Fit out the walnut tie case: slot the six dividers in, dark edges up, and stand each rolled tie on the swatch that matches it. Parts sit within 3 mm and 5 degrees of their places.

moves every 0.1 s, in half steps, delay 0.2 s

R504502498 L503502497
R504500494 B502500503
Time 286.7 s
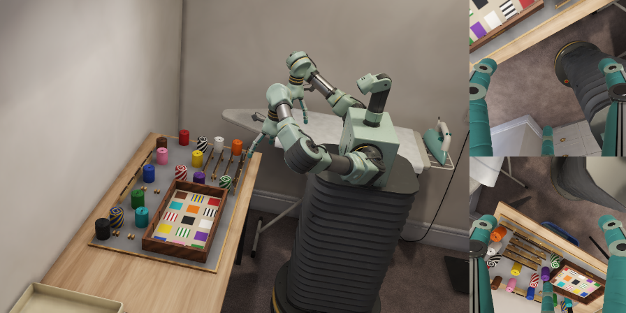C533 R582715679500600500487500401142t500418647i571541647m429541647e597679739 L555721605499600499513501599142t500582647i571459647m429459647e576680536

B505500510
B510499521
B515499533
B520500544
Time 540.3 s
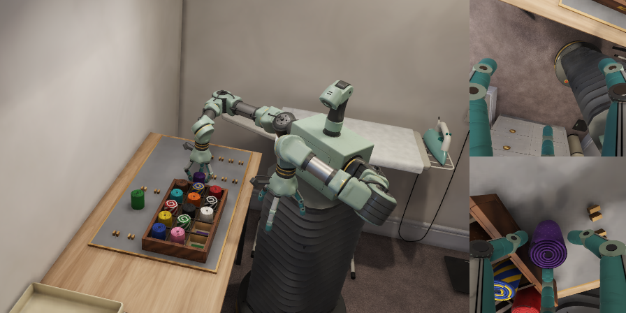C533 R489784644500600499592500539060t500462646i533519647m467519647e508724712 L556721518500600499440501580142t500582647i571459647m429459647e615680484

R504496498t500503499i495497498m505497498
R504494498t500506497i490494496m510494496
R504486498t500509496i487492494m513492494
R503472501i488493495m513493495
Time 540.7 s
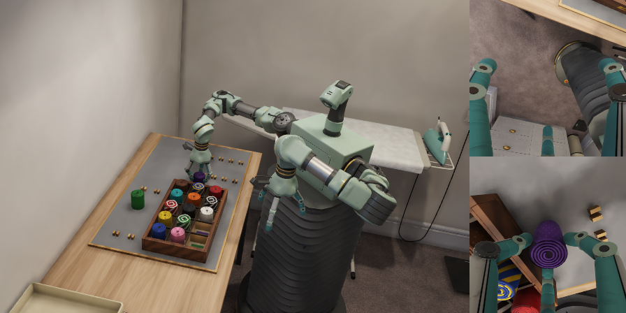C533 R489784644500600499592500540050t500468647i529517648m471517647e508724712 L556721518500600499440501580142t500582647i571459647m429459647e615680484

R503452501
R503434501m512494496
R504416498
R503408497
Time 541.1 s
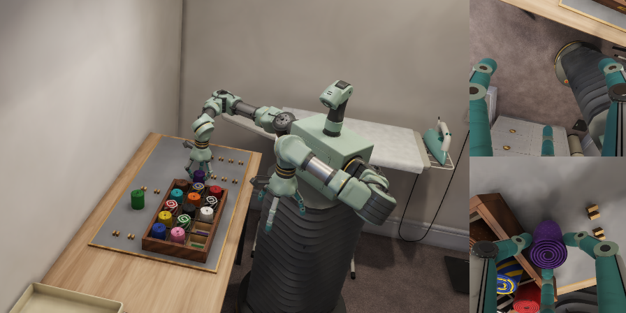C533 R489780644500600499592500540048t500468646i528516647m472516646e508723712 L556721518500600499440501580142t500582647i571459647m429459647e615680484

R504408485502498499500
R506418471502496499500
R509436443500488500500
R513454417500484500500
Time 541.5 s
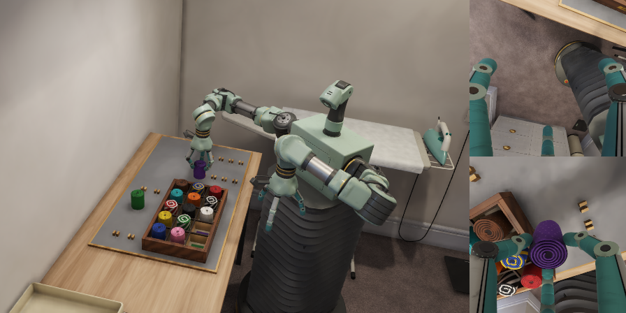C533 R489766644500600499592501540048t500468646i528516647m472516646e506721711 L556721518500600499440501580142t500582647i571459647m429459647e615680484

R514472392500478500500
R517482373500474500500e431500369
R519490364500472500500e437494364
R519492359500472500500e446480360
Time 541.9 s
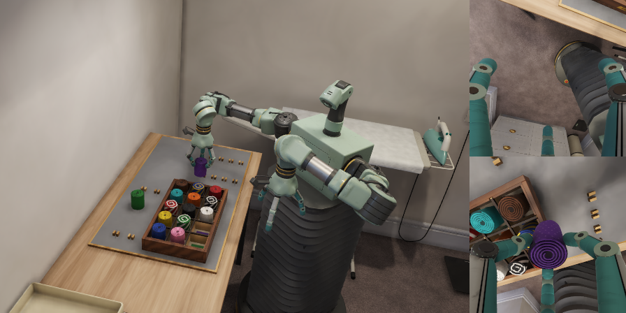C533 R490758632500600500588500547048t500468646i528516647m472516646e497721698 L556721518500600499440501580142t500582647i571459647m429459647e615680484

R519492359500472500500e456482357
R517492360500470500500e467482357
R518492362498470501500
R518492362498470501500
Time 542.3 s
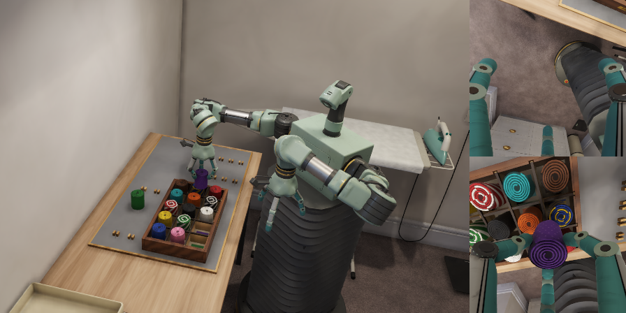C533 R493757608500600500579500561048t500468646i528516647m472516646e488719675 L556721518500600499440501580142t500582647i571459647m429459647e615679484

R518496362498472501500
R518498366498472501500
R515504381498476501500
R514512401498480501500
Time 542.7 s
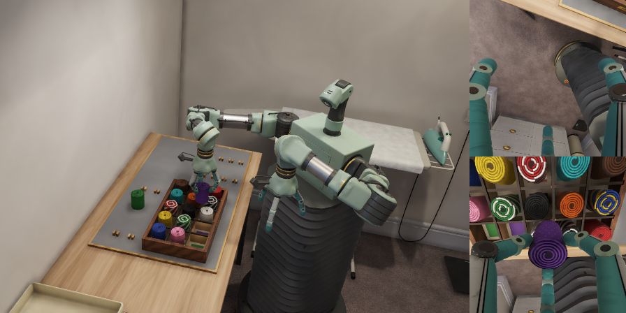C533 R495756585500600500567500574048t500468646i528516647m472516646e484716651 L556721518500600499440501580142t500582647i571459647m429459647e615679484

R511526429498486501500
R509538456498490501500
R503544479
R501540493
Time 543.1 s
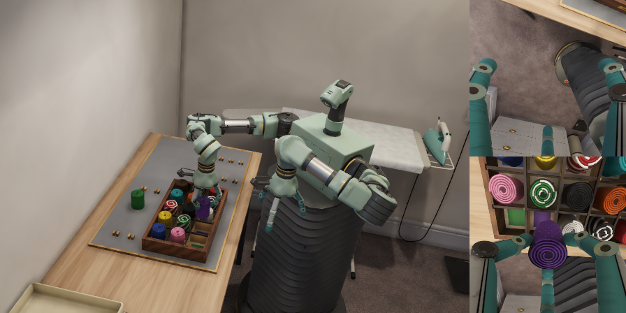C533 R497758566500600500558500582048t500468646i528516647m472516646e486716634 L556721518500600499440501580142t500582647i571459647m429459647e615679484

R500528500
R501516502
hold
hold
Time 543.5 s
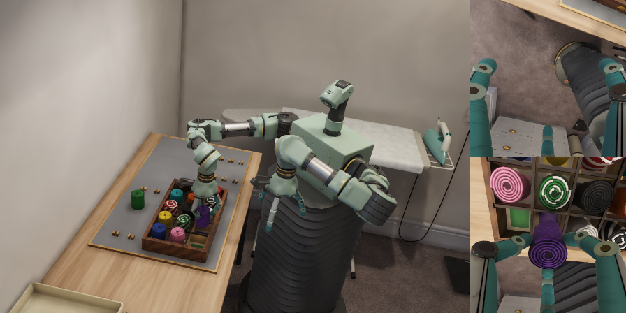C533 R497765563500600500556500583048t500468646i528516647m472516646e487720632 L556721518500600499440501580142t500582647i571459647m429459647e615679484

R503498503m511493496
hold
hold
hold
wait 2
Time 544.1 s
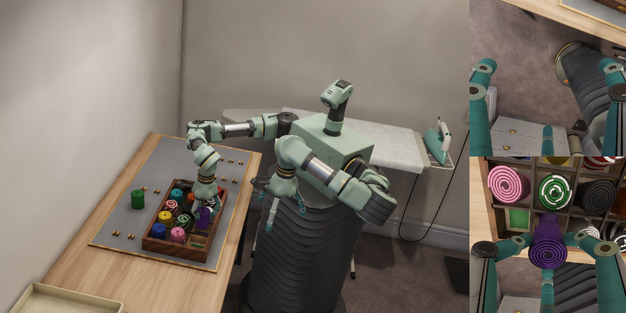C533 R497766563500600499556500583048t500468646i528516646m472516646e487721632 L556721518500600499440501580142t500582647i571459647m429459647e615679484

R499498503
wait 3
R503498503
R503502503
R503506503
R503514501
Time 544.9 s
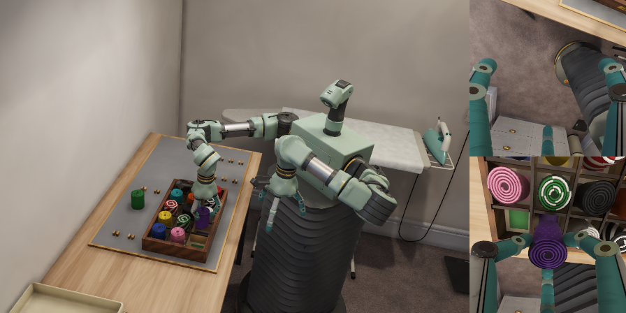C533 R497766564500600499556500583048t500468646i528516646m472516646e487721632 L556721518500600499440501580142t500582647i571459647m429459647e615679484

R501524502
R501536502
R501544502e505540496
R503550503
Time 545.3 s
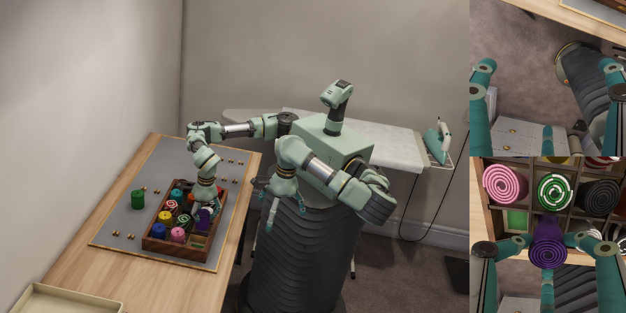C533 R497769564500600499556500583048t500468646i528516646m472516646e487723632 L556721518500600499440501580142t500582647i571459647m429459647e615679484

R503546501
R503540501
R501528502
R501518502
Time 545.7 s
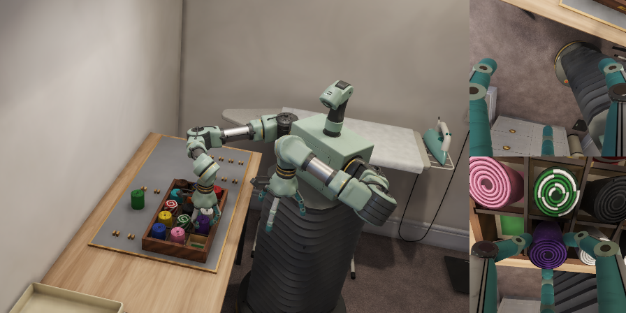C533 R497778564500600499556500583048t500468646i528516646m472516646e487729633 L556721518500600499440501580142t500582647i571459647m429459647e615680484

hold
hold
hold
Rt500505499i494497498m506496498
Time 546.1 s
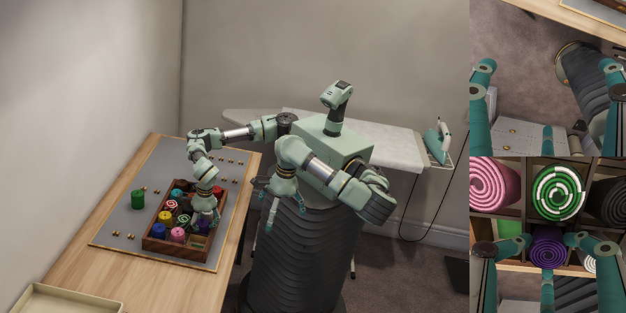C533 R497781564500600499556501583048t500468646i528516646m472516646e488732633 L557721518500600499440501580142t500582647i571459647m429459647e615679484

Rt500501500i499500500m501500500
R503498501500502500500t500498500i501501500m499501500
R503496501t500497500i502501500m498501500
R503488501500500500500t500496500i503502500m497502500
R502476504t500495500i505503500m495503500
R496458506
R485448511
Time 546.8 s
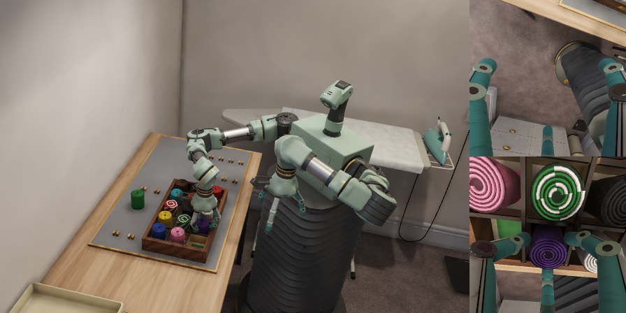C533 R497781564500600499556500583054t500465646i531517647m469517646e488732633 L556721518500600499440501580142t500582647i571459647m429459647e615679484

R466446522m499501500
R445454534t500499500
R421468549
R401482559
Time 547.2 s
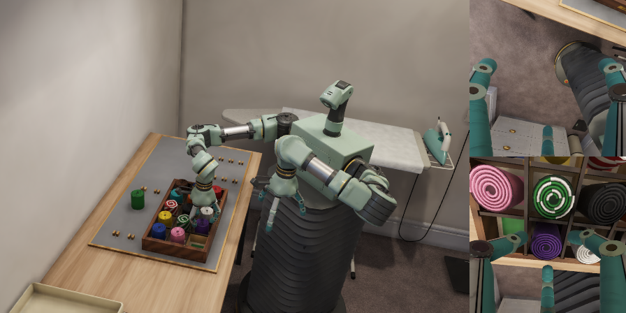C533 R495774565500600499556501583063t500461646i535520647m465520647e487727634 L557721518500600499440501580142t500582647i571459647m429459647e615679484

R390492566
R385496571
R383496571
R383498571e498488538
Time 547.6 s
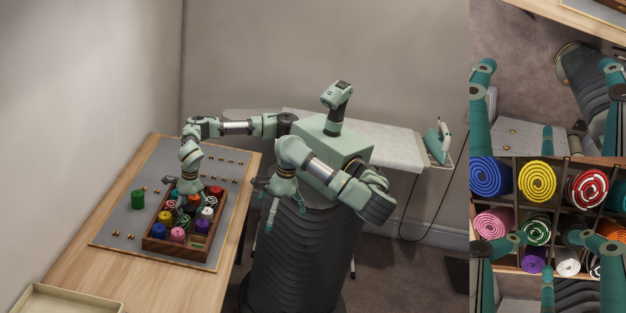C533 R480770574500600499556500583064t500460646i535520647m466520647e485722644 L556721518500600499440501580142t500582647i571459647m429459647e615679484

R383496571501500502500e499490527
R383496571e499490516
R385496571e500488504
R385498571e498486492
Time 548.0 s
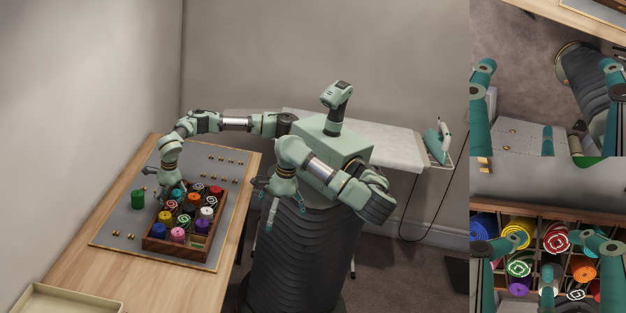C533 R460770586501600499556500583064t500460646i535520647m466520647e484719652 L556721518500600499440501580142t500582647i571459647m429459647e615680484

R393498565e500488480
R404506560
R428510544
R449512532
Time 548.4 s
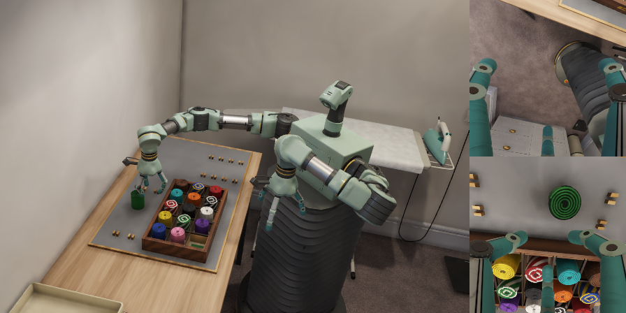C533 R440770597501600500556500583064t500460646i535520647m466520647e484717653 L556721518500600499440501580142t500582647i571459647m429459647e615679484

R473510517
R487508510
hold
hold
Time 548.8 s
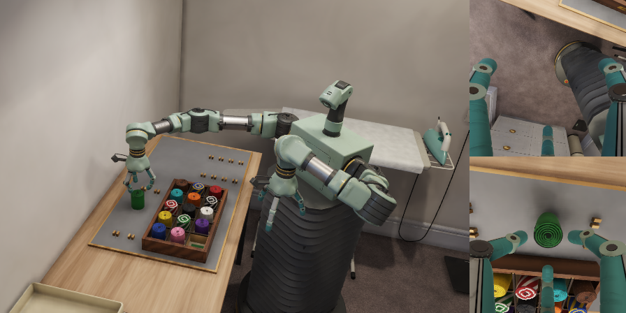C533 R429772604500600500556500583064t500460646i535520647m466520647e484717649 L556721518500600499440501580142t500582647i571459647m429459647e615679484

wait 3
R504496500
R506496499
hold
hold
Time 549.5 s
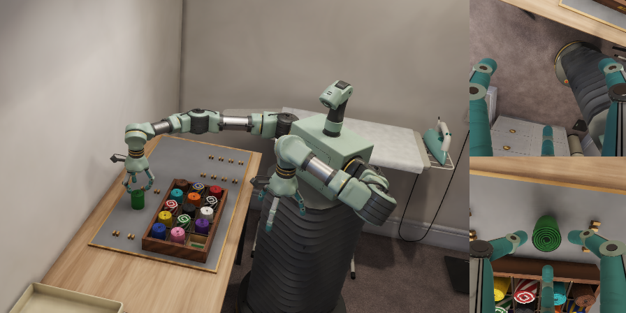C533 R429773604500600500556500583064t500460646i535520647m466520647e484717648 L556721518500600499440501580142t500582647i571459647m429459647e615679484

hold
R504502500
R504508500
R505522497
R505534497
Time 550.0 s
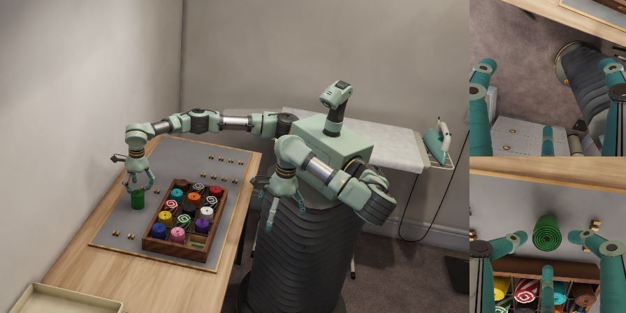C533 R429773604500600500556500583064t500460646i535520647m466520647e484717649 L556721518500600499440501580142t500582647i571459647m429459647e615679484

R505542497
R504544500
R504534500
R504524500
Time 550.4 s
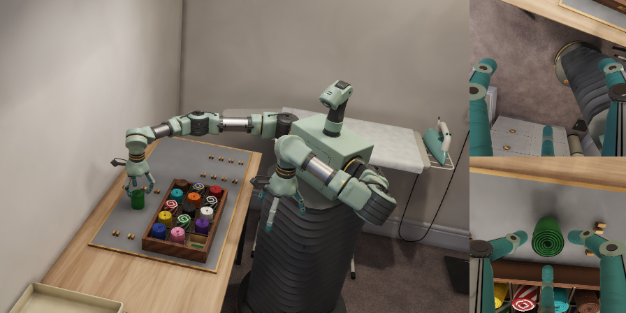C533 R429778603500600500556500583064t500460646i535520647m466520647e485720648 L556721518500600499440501580142t500582647i571459647m429459647e615679484

hold
hold
hold
hold
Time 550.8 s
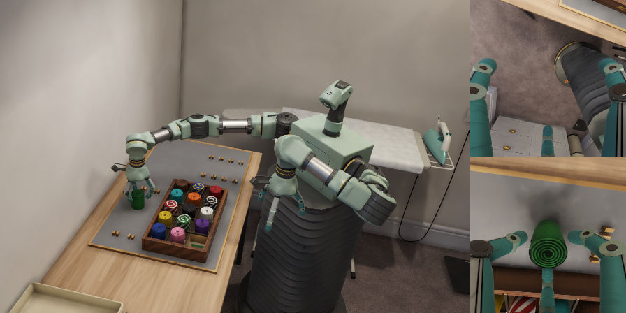C533 R429784603500600500556500583064t500460646i535520647m466520647e485723648 L556721518500600499440501580142t500582647i571459647m429459647e615679484

Rt500508500i493496500m507496500
Rt500511500i489494500m510494500
Rt500511500m510494500
Rt500508500i496498500m510494500
Rt500503499i495497498m504498498
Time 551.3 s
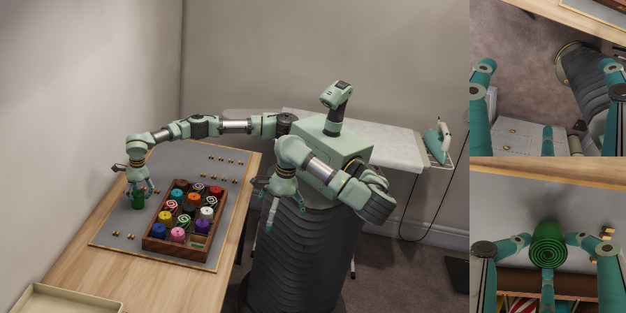C533 R429784603500600500556500583051t500467647i529517647m471517647e485723648 L556721518500600499440501580142t500582647i571459647m429459647e615679484

R503496501t500506497i490494496m509495496
R503488501t500509496i486491494m512493494
R503474501i487492495
R504452500
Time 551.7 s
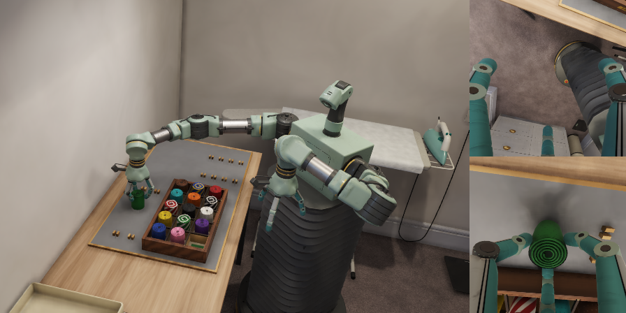C533 R429784603500600500556500583049t500468647i529516647m472516647e485723648 L556721518500600499440501580142t500582647i571459647m429459647e615679484

R504436500
R504420500
R506412499
R514414491
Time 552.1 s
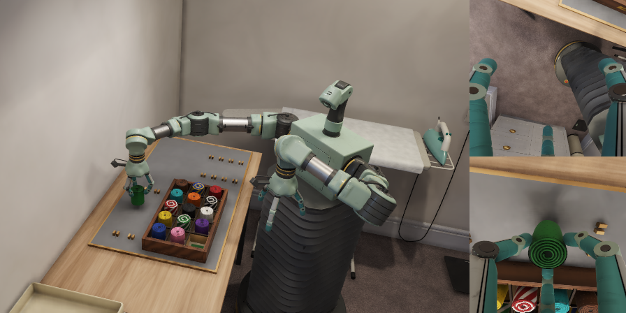C533 R429776603500600500556500583048t500468646i528516647m472516646e485720649 L556721518500600499440501580142t500582647i571459647m429459647e615679484

R527422481
R547438463
R565456446
R583472431
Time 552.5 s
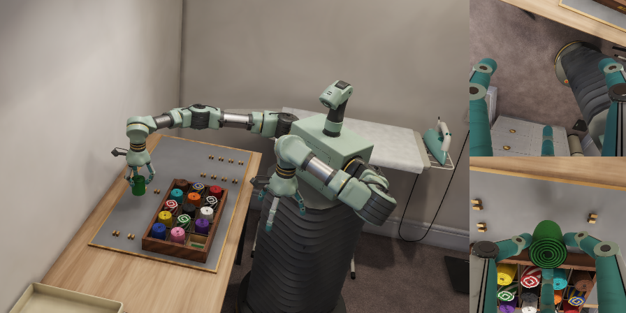C533 R431763601500600500556500583048t500468646i528516647m472516646e485712649 L556721518500600499440501580142t500582647i571459647m429459647e615679484

R593482420e500508476
R599486415t500510497i489492496m510492497
R603490413
R603492413
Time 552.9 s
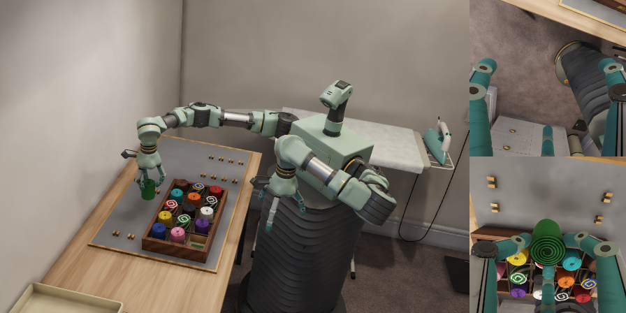C533 R444758590499600500556500583048t500467646i528516646m473517646e485710648 L556721518500600499440501580142t500582647i571459647m429459647e615679484

R603492413
R603490413
R603490413
R603490413
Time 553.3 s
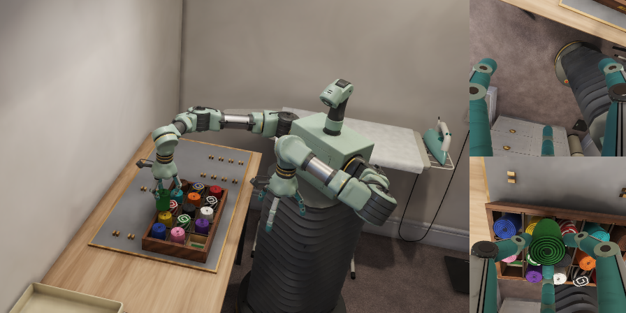C533 R461757575499600500556500583048t500467646i528516646m473516646e485711642 L556721518500600499440501580142t500582647i571459647m429459647e615679484

R601490414m509491496e519510416
R599492415
R597496418
R584502428
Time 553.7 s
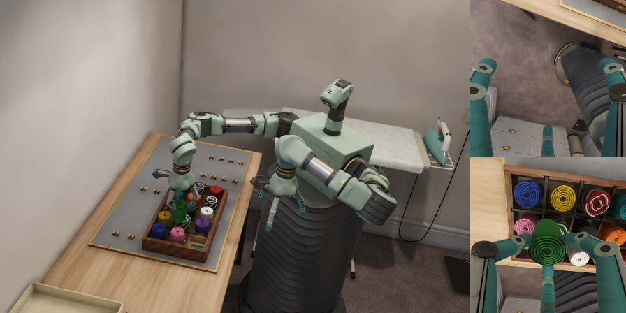C533 R478756560500600500556500583048t500467646i527516646m473516646e487711630 L556721518500600499440501580142t500582647i571459647m429459647e615679484

R571512443i490491496
R549528462
R531538477
R516542491
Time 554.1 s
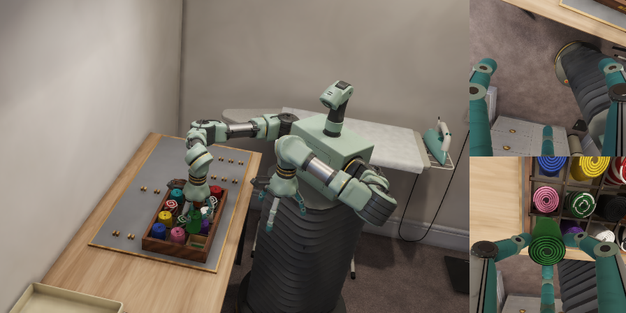C533 R492758548500600500556500583048t500467646i527516646m473516646e491713618 L557721518500600499440501580142t500582647i571459647m429459647e615679484

R505538497
R503526501
R502516504
hold
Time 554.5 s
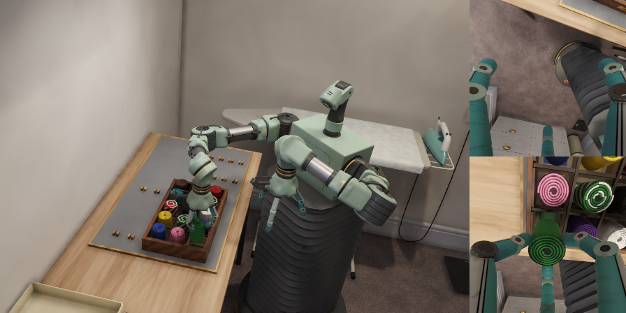C533 R494765545500600500556500583048t500467646i528516646m473516646e492718615 L556721518500600499440501580142t500582647i571459647m429459647e615679484

hold
Ri491491496m509491496
hold
hold
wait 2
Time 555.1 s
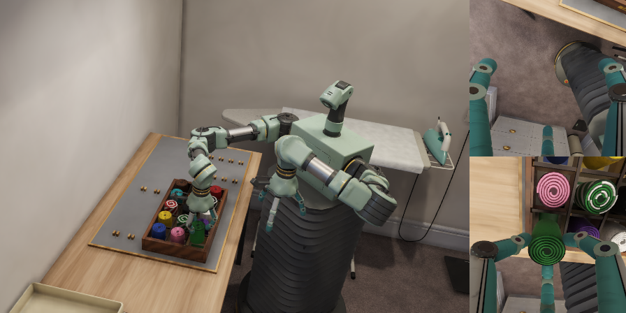C533 R494766545500600500556500583048t500466647i528515646m473515646e492719615 L557721518500600499440501580142t500582647i571459647m429459647e615679484

R499498503
R497498503
hold
R500496504i492491497m508491497
R502496504
hold
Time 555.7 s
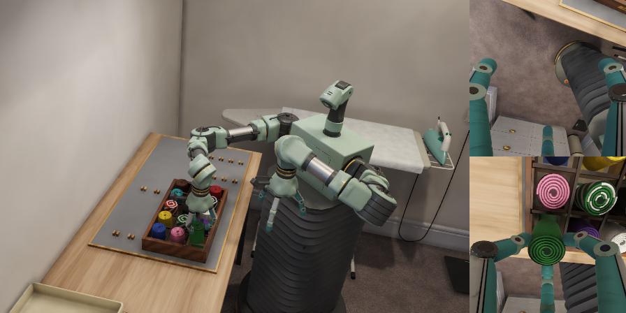C533 R494766545500600500556500583048t500466647i528515646m473515646e492719615 L556721518500600499440501580142t500582647i571459647m429459647e615679484

hold
R502500504
R503502503
R503512503499500498500
R504524505
R504538505
R502548504
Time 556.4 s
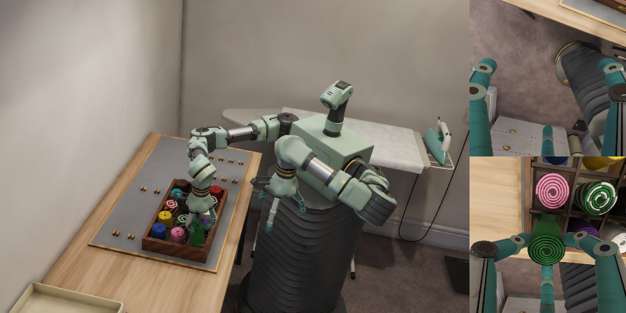C533 R494767546500600500556500583048t500466647i528515646m473515646e492720615 L557721518500600499440501580142t500582647i571459647m429459647e615679484

R501550502
R502548504
R502534504
R502520504
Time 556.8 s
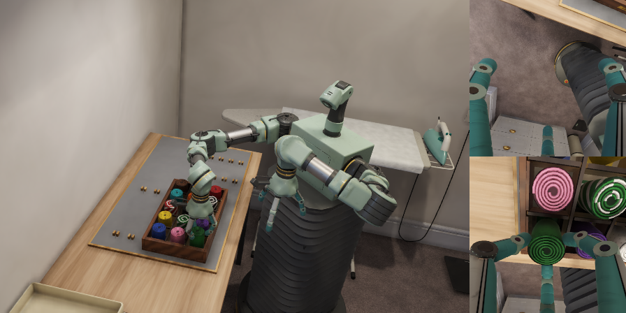C533 R494775546501600500556500583048t500466647i528515646m473515646e492725616 L556721518500600499440501580142t500582647i571459647m429459647e615679484

R501508502t500512496i493492497m507491497
hold
hold
hold
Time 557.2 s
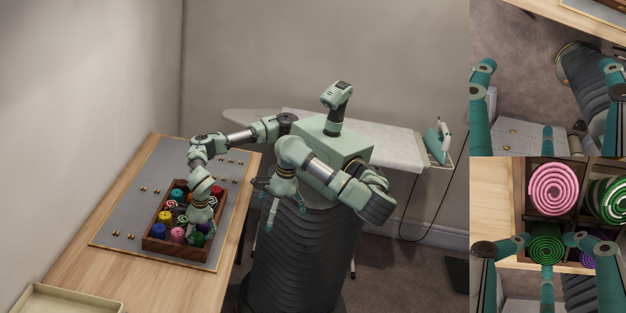C533 R494779546501600500556500583048t500466647i528515646m472515646e492728616 L556721518500600499440501580142t500582647i571459647m429459647e615679484

R501500502500498500500t500506499i496496499m503496499
Rt500500501i500500501m501500500e504508494
R501498502t500498500i501501500m499501500
R501496502t500497500i503501500m498501500
R501486502t500496499i503502499m497501500
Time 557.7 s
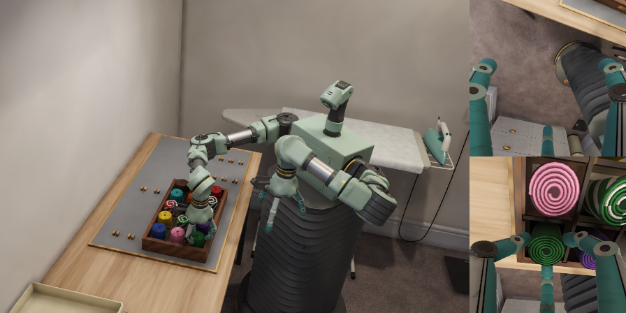C533 R494779546501600500555500583051t500465647i528516647m472515647e492728616 L557721518500600499440501580142t500582647i571459647m429459647e615679484

R502470504i504502500m496502500
R500450509t500499500i504502500m496502500
R498434519i503502500m497502500
R493426536m498502500
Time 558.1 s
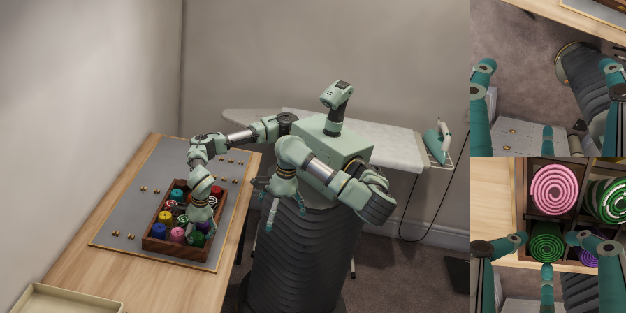C533 R494777546501600500555500583058t500461646i532517646m468517647e492728616 L556721518500600499440501580142t500582647i571459647m429459647e615679484

R488424556
R483428574i500501500m500501500
R479434589
R478436596
